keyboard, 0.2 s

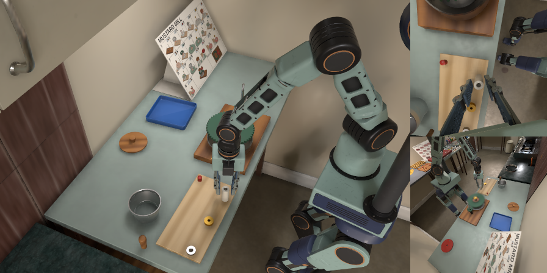R 69 1004 746, -1 100 0, 100 1 -3, 35. Base. Camera 1070, 0 72 70, 100 0 0

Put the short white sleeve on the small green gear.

> x34
